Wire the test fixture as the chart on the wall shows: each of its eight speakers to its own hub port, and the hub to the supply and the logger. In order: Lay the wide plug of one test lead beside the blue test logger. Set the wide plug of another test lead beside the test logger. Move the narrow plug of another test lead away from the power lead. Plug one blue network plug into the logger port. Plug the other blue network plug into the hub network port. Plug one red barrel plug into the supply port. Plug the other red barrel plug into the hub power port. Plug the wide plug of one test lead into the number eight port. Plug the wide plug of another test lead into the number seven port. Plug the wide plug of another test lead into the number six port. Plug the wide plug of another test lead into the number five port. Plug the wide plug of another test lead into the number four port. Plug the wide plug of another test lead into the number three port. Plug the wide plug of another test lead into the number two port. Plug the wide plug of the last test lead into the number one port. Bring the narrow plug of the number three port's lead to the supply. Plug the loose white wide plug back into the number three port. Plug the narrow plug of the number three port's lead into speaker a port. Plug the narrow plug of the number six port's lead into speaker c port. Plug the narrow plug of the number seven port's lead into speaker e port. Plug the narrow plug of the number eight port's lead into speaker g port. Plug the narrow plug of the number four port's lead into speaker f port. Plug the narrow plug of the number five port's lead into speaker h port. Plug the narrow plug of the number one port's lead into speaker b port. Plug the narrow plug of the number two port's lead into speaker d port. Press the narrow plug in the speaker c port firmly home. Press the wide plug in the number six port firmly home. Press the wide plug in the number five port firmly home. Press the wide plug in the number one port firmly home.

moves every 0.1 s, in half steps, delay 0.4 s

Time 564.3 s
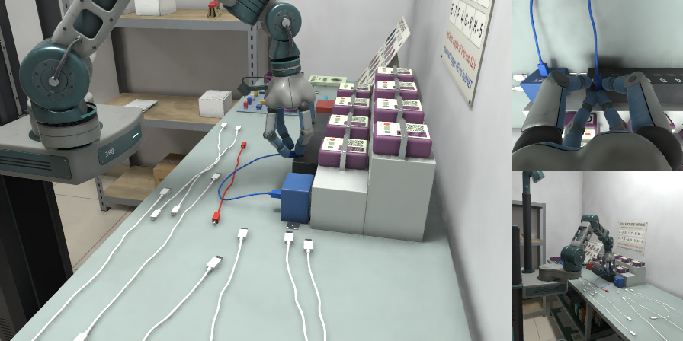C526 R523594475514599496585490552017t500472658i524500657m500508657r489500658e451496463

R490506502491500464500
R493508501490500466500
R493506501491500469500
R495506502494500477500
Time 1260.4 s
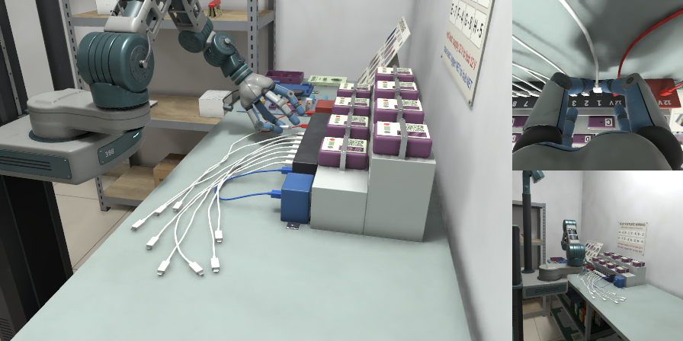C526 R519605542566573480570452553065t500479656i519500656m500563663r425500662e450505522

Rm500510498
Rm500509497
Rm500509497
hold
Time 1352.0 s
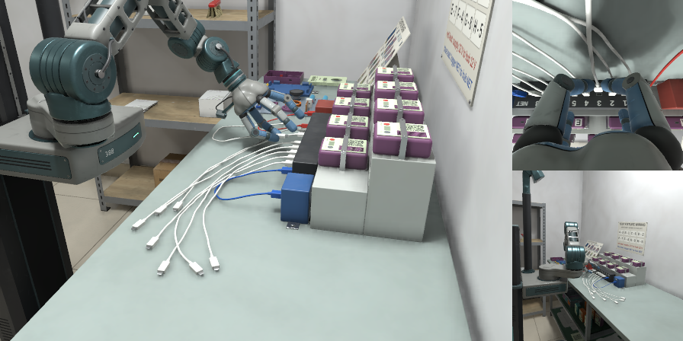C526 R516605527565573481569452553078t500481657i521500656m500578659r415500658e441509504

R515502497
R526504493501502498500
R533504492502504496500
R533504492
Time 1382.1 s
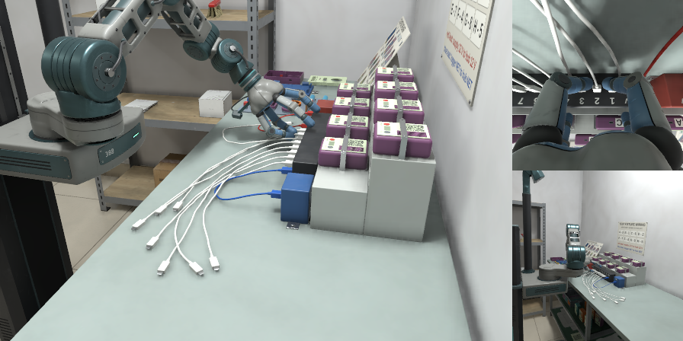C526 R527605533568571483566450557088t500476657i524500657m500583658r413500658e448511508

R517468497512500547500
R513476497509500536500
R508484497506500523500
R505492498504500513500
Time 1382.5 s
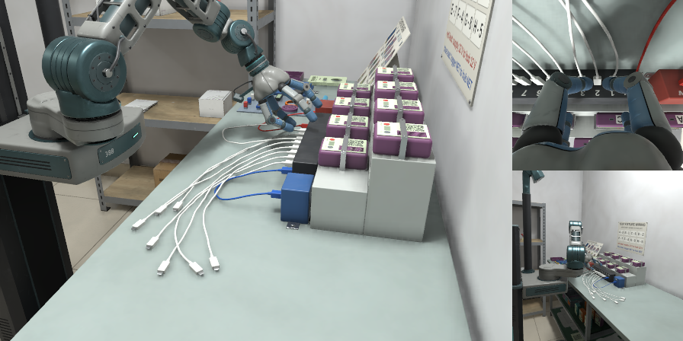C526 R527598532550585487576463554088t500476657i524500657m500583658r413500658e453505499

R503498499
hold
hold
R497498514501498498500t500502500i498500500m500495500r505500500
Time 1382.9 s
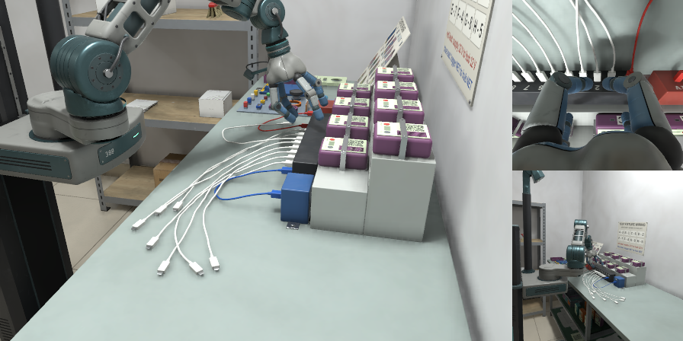C526 R529594532530595492583479552088t500476657i524500657m500583658r413500658e459504496

R496498534499494497500m500489500r511500500
R493498562497488496500m500489500r511500500e497514532
R492498581498482495500m500490499r511500499
R490498594499474493500m500490499r511500499
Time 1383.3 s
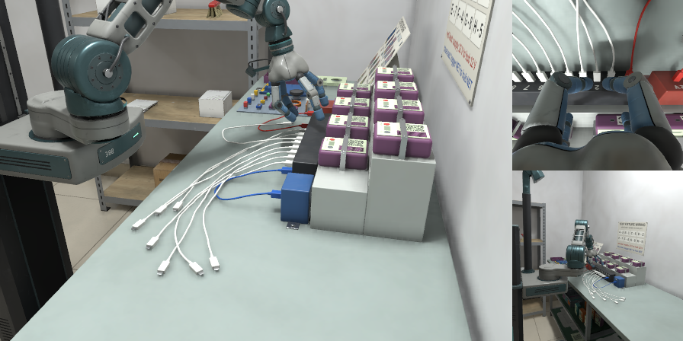C526 R529594532528596493583479552088t500476657i524500657m500583658r413500658e459504497

R488500602500468491500m500489500r511500500
R489506600501466489500m500488500r513500500
R491512597501468489500m500488500r513500500
R492524590501470489500m500488500r512500500
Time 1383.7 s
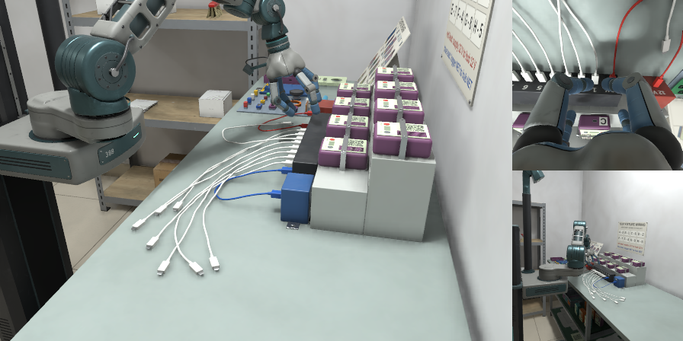C526 R528593546532595495576477561073t500478657i523500657m500570658r427500657e459507505

R491536579502476492500m500488500r512500500
R493534557503482495500m500488500r512500500
R495524536502490496500m500488500r512500500
R498514517m500488500r512500500
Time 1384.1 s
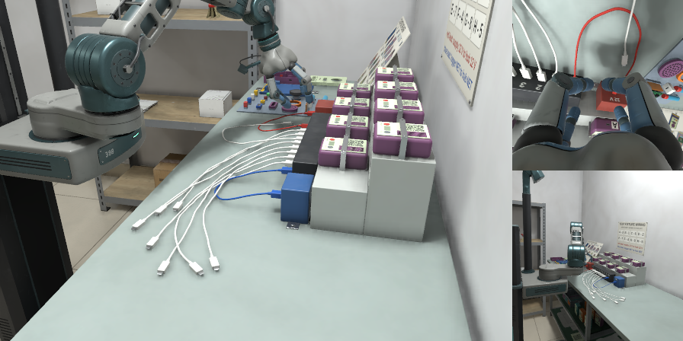C526 R526595565538592503560473575061t500478657i523500657m500558657r440500657e459509513

R499504506501498498500m500488500r512500500
Rm500488500r512500500
Rm500488500r512500500
Rm500493500r512500500
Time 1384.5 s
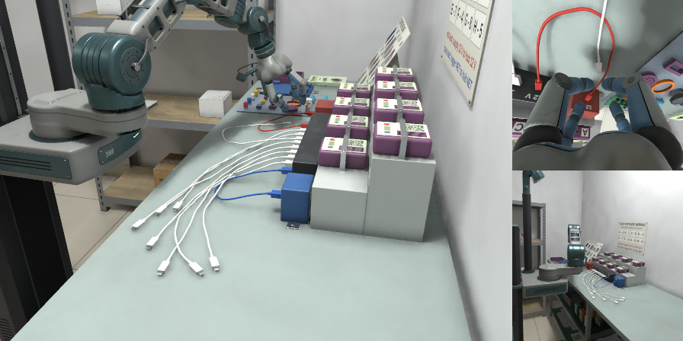C526 R525601579541591509548471583047t500478657i523500657m500544658r454500658e459514521

R500502500m500495500r505500500
R495506497496500500500m500496500r505500500
R488512496487500498500t500503499i495500498m500496498r503500498e493512519
R479524496479500496500t500500501i499500500m500498500r503500500e487518534
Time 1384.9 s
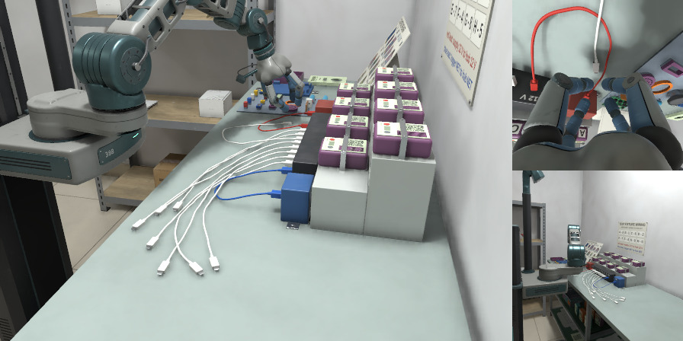C526 R525602579542590509547470583031t500478657i523500657m500527658r471500658e459514521

R472532493474500494500t500499500i501500500e485524551
R472534493474500494500i502500501
R476530494478500495500
R487524495486502497500
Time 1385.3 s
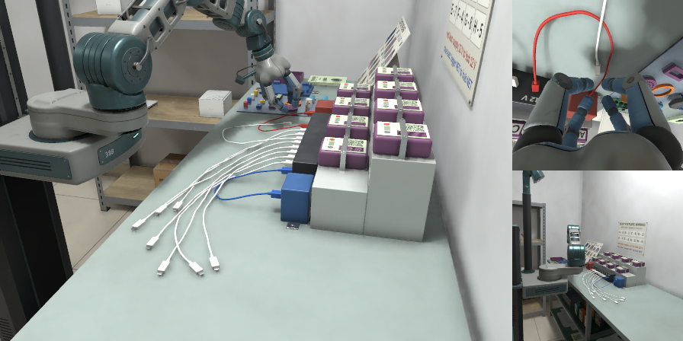C526 R523604579542590504547474585024t500479657i521500657m500523657r477500657e458516525

R495518497
R501512494
R503510490
R504506484
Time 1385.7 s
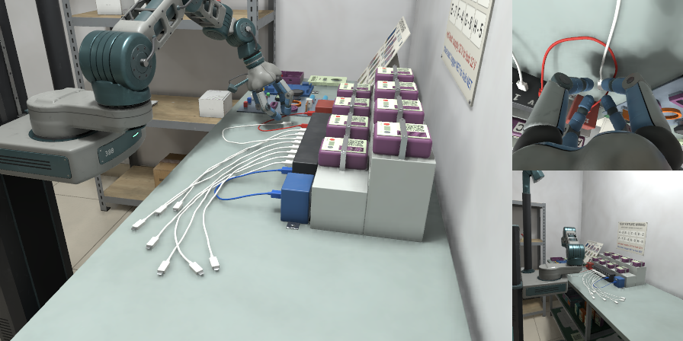C526 R518610577546588489546487588026t500478657i522500657m500523658r478500658e455520534

R505502478
R505500473
R504498475
R505492482500498500500i501500500
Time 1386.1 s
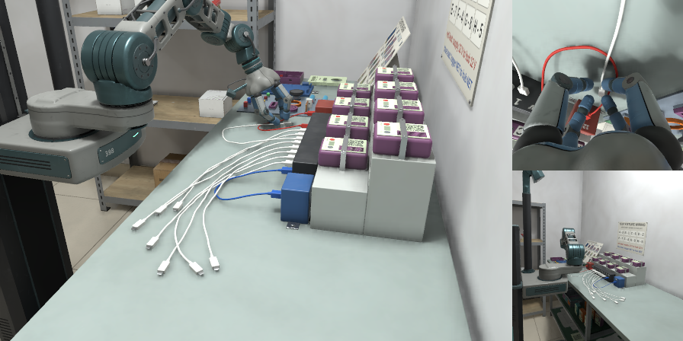C526 R518613576546588488546488588026t500477657i522500657m500523658r478500658e456521533

R505484489502498501500
R504478500506494501500
R505472507510486503500
R513470509515478506500
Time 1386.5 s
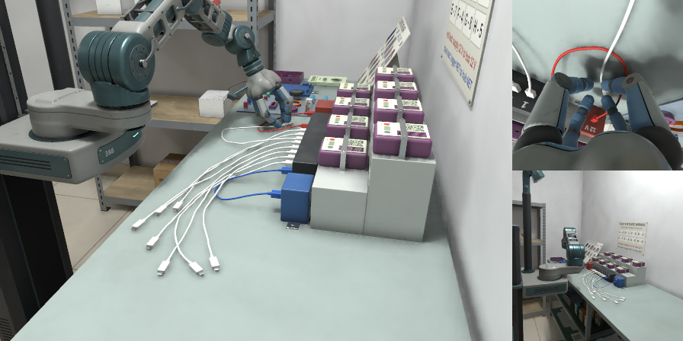C526 R519613571546588488546488588026t500477657i522500657m500523658r478500658e456520530

R517472511519472507500
R519476512520472508500
R517478511520472510500
R514482507516478508500
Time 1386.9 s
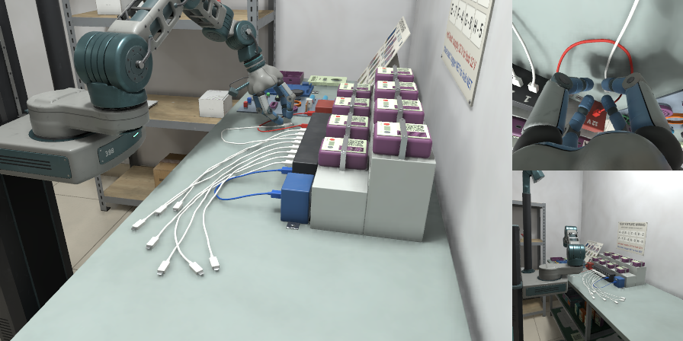C526 R520608571545589496540484590026t500477657i522500657m500523658r478500658e456514522

R511488505511484505500
R504494505507492504500
hold
hold
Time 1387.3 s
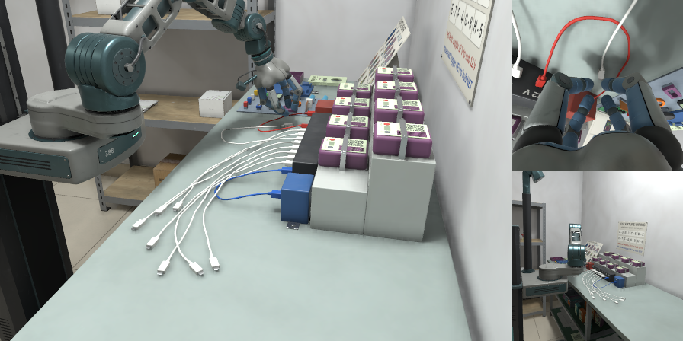C526 R524603574540591514524475594026t500477657i522500657m500523658r478500658e459511514

hold
R502500501500504500500
R504498502500508500500
R503498504500512500500
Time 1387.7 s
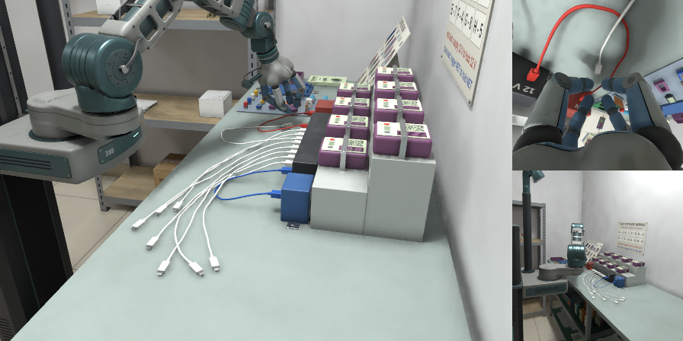C526 R525602575536591522518470594026t500477657i522500657m500523658r478500658e460511511

R503500504500516500500
R503500504498516499500
R503500504498512499500
hold
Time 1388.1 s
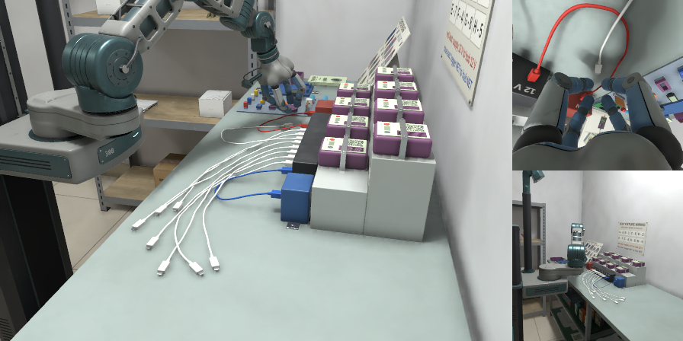C526 R525602575537591521522470593026t500477657i522500657m500523658r478500658e460511512

hold
hold
hold
Rm500492500r508500500
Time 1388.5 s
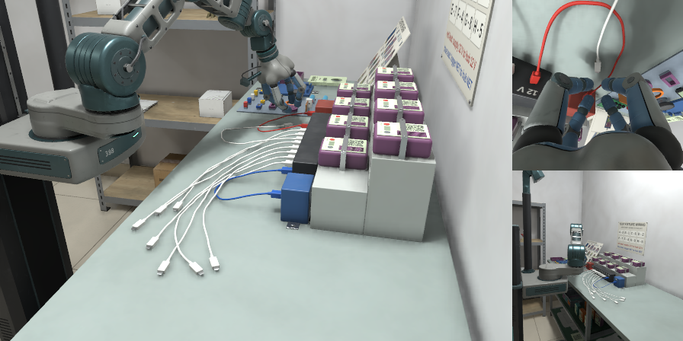C526 R526602576539591517531470591026t500477657i522500657m500523658r478500658e460512514

R500500500
Rm500492500r508500500
Rm500494500r505500500
hold
hold
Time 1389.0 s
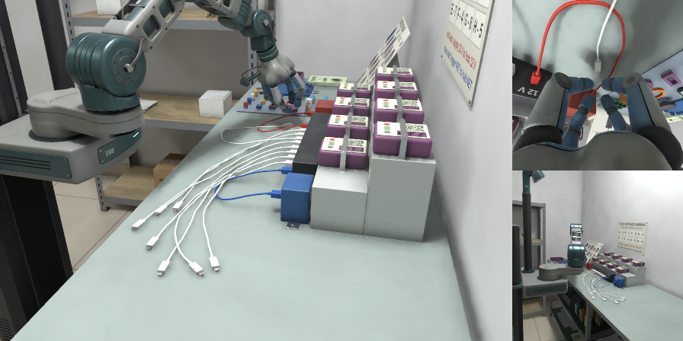C526 R526602575539591516531470590021t500477657i522500657m500517658r483500658e460512514

hold
hold
hold
R500506500498500499500
R499514502495500497500
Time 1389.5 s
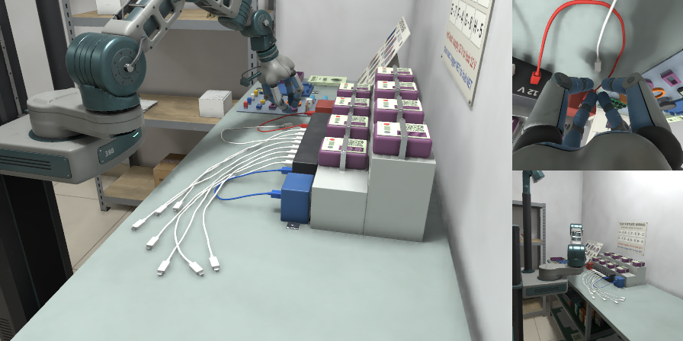C526 R526602576539591516531470590016t500477657i522500657m500512658r487500658e460512514

R499526502493500496500e499522515
R499532502491500495500
R498536499493500496500
R499534502495500497500
R498526499
R498518499
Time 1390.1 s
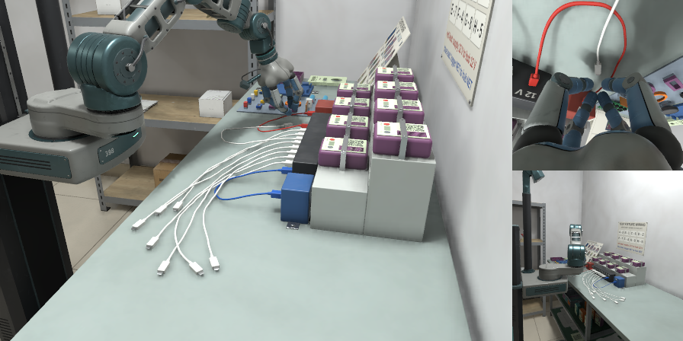C526 R526606576541591513531474591016t500477657i522500657m500512658r487500658e460515518

R500510500
hold
R500502500
hold
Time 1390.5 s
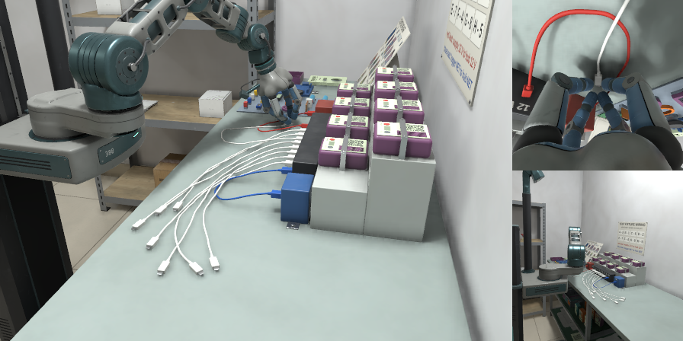C526 R526612576542590510530476592016t500477657i522500657m500512658r487500658e461518520

hold
hold
Rt500504500i496500500m500494499r506500499
hold
Rt500504500i495500500m500494499r506500499
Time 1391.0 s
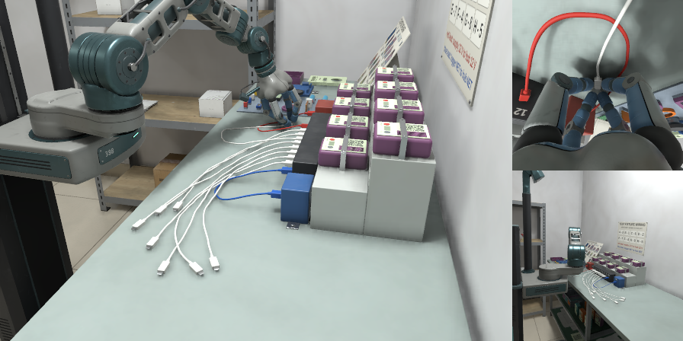C526 R526613576542590510530476592016t500477657i522500657m500512658r487500658e461519521

Rt500505500i495500500m500493499r507500499
Ri495500500m500492498r508500498
Rt500505500i495500500m500491498r509500498
Rt500505500i495500500
Rt500500499i495500500
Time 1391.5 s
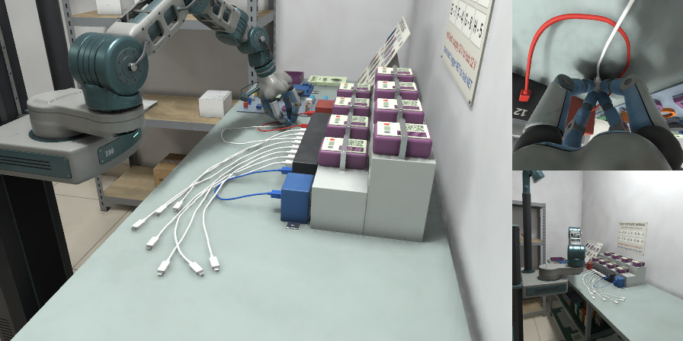C526 R526613576542590510530476592010t500482657i518500657m500510659r489500659e461519521

Rt500502499i498500499r508500496
Rt500506497i494500496m500486493r513500493
Rt500509496i490500494m500481490r518500490
Rt500511495i486500493m500479488r521500489
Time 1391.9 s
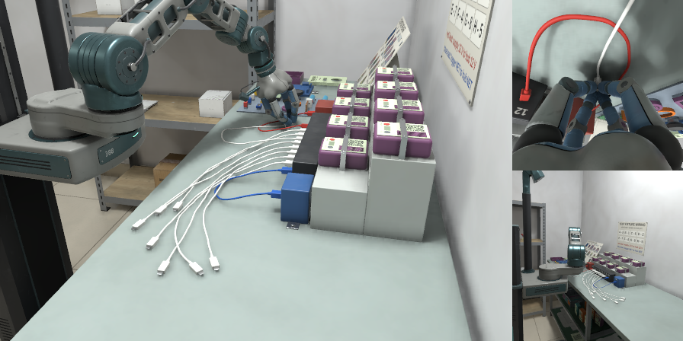C526 R526613576542590510530476592006t500485658i514500658m500510661r490500661e461518520

Rm500479488
hold
hold
R500498500
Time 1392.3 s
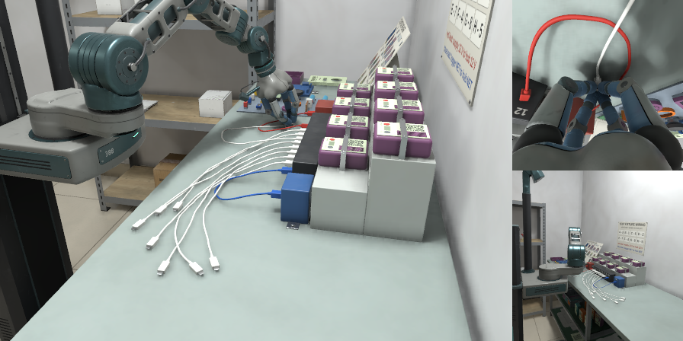C526 R526613576542590510530476592005t500485658i514500658m500509661r491500661e461518521

R500494500
R502484501t500509496i488500494m500481490r518500490
R503472499t500507497i492500496m500485492r514500492
R504456500499506502500t500506497i493500496m500486493r513500493
R507446499500512504500
R513436505500520509500i492500496r514500493
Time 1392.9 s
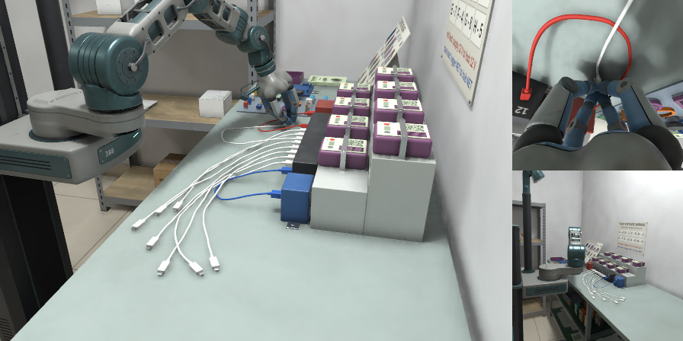C526 R526611576542590510530476592005t500485658i514500658m500509661r491500661e460518520

R519434503500526513500
R523440503501532516500
R526450502501534516500t500507497i490500496m500484492r516500492
R528464503501536516500i489500495m500483491r517500491
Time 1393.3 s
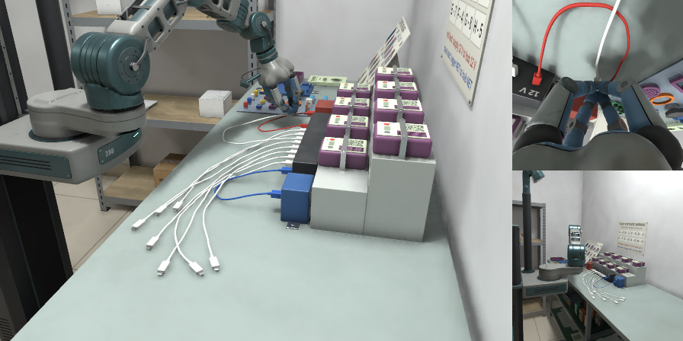C526 R527600576540592506539477589004t500486658i514500658m500509661r490500661e461513520

R528476503503536517500t500508496i488500494m500481490r518500490
R529484501503534515500t500509496i486500493m500480489r519500489
R533488501504534513500t500506497i490500495m500484492r515500492
R538498501505530512500t500505498i492500496m500486493r513500493
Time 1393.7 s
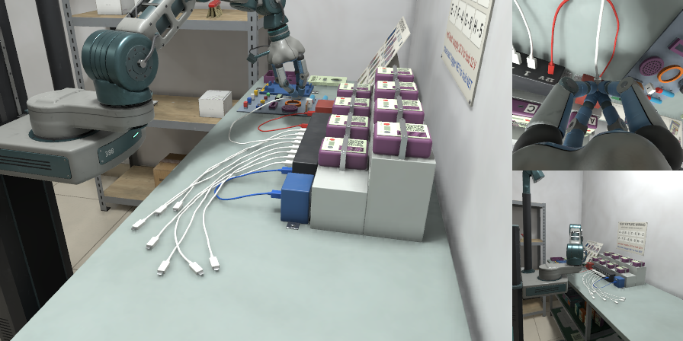C526 R532590576529596499562482577004t500486658i515500659m500509661r490500661e467513526

R541508499505526512500
R539518493504516506500
R534526495501508503500
R525528495i491500496r514500493
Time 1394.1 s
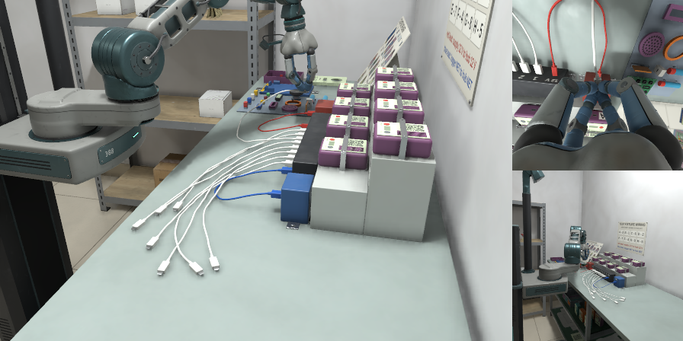C526 R539587577517598496580488559004t500487658i515500659m500509661r490500661e474518533

R517524497i492500496
R508518497501500498500e505520496
R503512499
R500508500
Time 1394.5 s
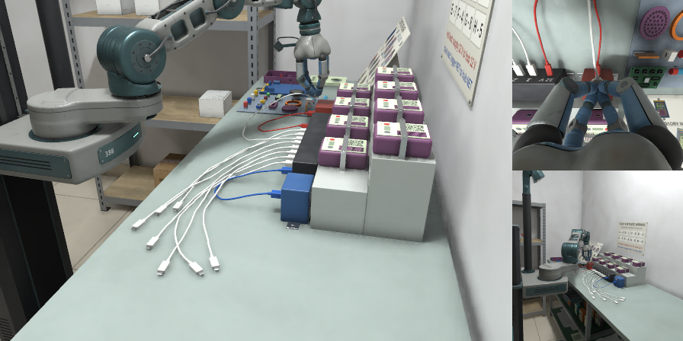C526 R546592576513599496585491552004t500487658i515500659m500509661r490500661e480524536

R500508500
Rt500506497i490500495m500484492r516500492
Rt500507496i489500494m500483490r517500491
Rt500508496i487500494m500482490r518500490
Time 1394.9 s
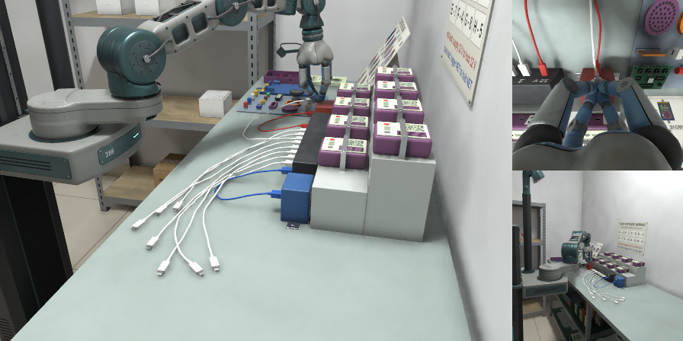C526 R547595575514599497585490552004t500487658i515500658m500509661r490500661e481527536

Ri486500493m500481489r519500490
Rt500497500i502500500m500480489r520500489
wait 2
Rt500497499i502500500
Rt500497499i502500500
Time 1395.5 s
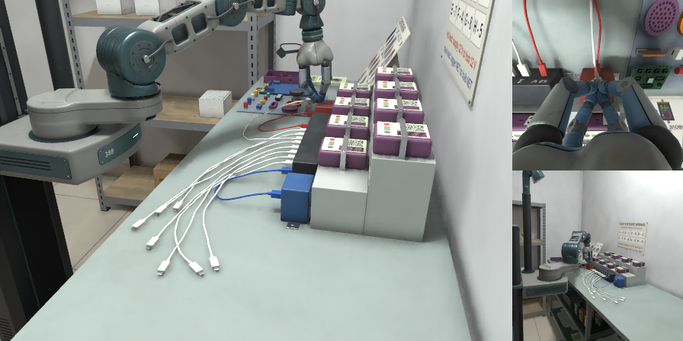C526 R547595575514599497585490552003t500486658i515500658m500509661r490500661e481527535

Rt500497499i502500500
Rt500496500i502500500
Rt500495501i502500500
Rt500494501i502500500
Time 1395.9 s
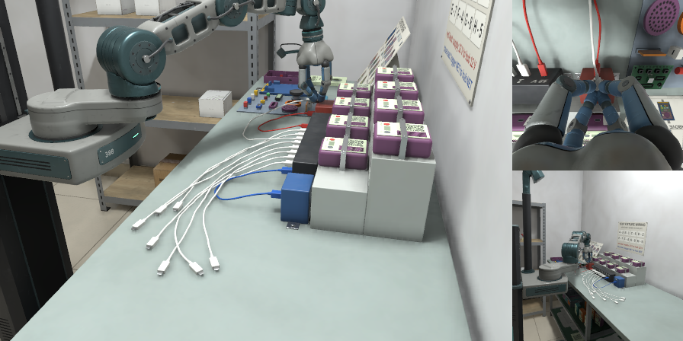C526 R547595575514599497585490552007t500483657i516500658m500509661r491500661e481527535

Ri502500500
Ri502500500
Ri502500500
Ri502500500
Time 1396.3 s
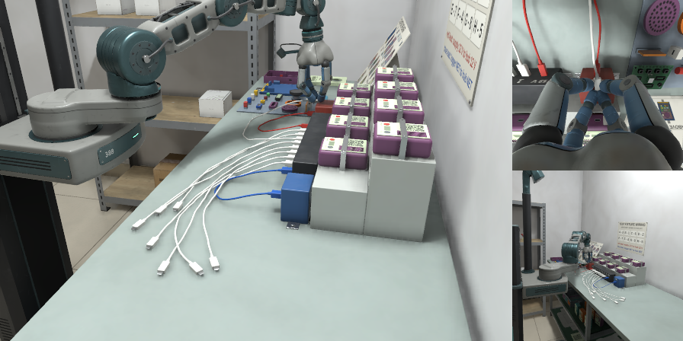C526 R547595575514599497585490552012t500477657i518500658m500509661r491500661e481527535

Ri502500500
R497506501500500496500i502500500
R497506501497500489500i502500500
R493506501494500481500i502500500
R492508503492500471500i502500500
R490508502490500466500i502500500
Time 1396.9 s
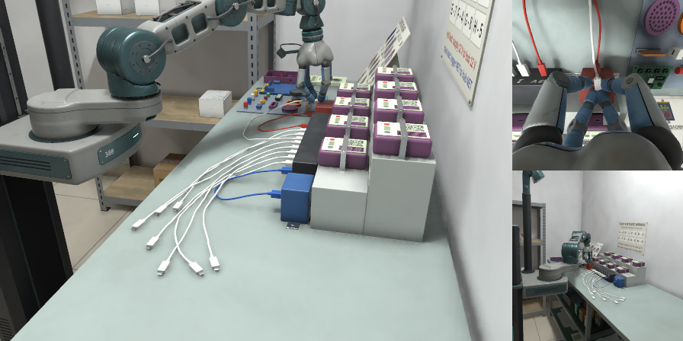C526 R547595575516599497585488552016t500474658i522500658m500509661r491500661e480527535

R490510502491500464500i503500500
R492510503490500466500
R493510501490500468500
R495510502492500476500
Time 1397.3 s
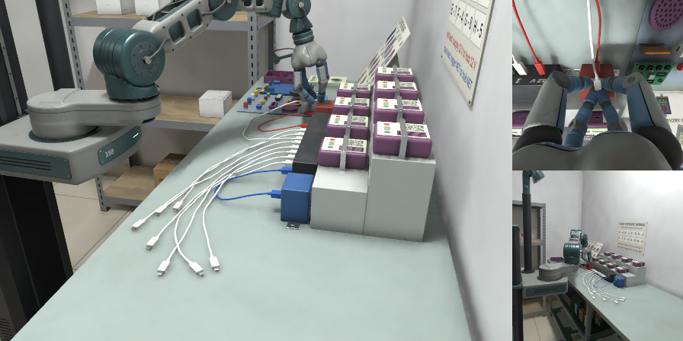C526 R546595575534594492581475552016t500474658i524500658m500509661r491500661e473523535

R496506500495500484500
R498506499497500492500
hold
hold
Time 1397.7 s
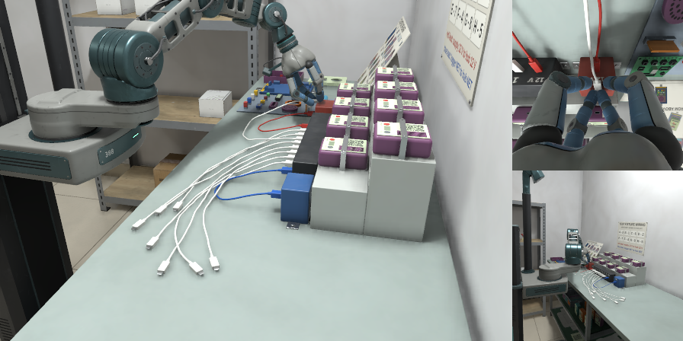C526 R545596576554583487574460554016t500474658i526500658m500509661r490500661e466523537

Rt500505500i495500500m500497497r507500497
Rm500498497r506500497
Rt500505500i495500500r506500497
Rt500505500i495500500
Rt500501500i494500500
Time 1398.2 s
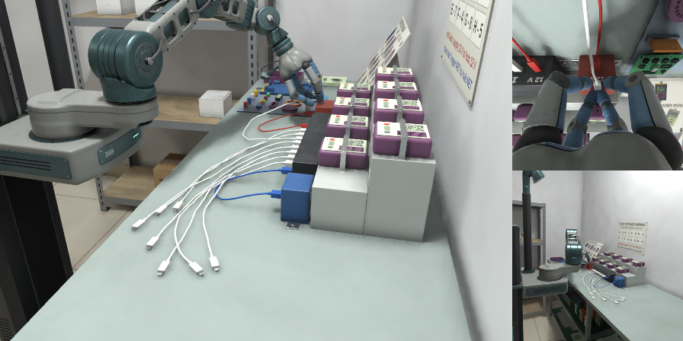C526 R545596576557581486572458554016t500474658i526500658m500509661r490500661e465523537

Rt500505497i491500496m500486493r515500492
Rt500506496i491500495m500485492r516500491
R496502500t500507496i490500494m500484491r518500490
R491500500i490500494m500483491r519500490
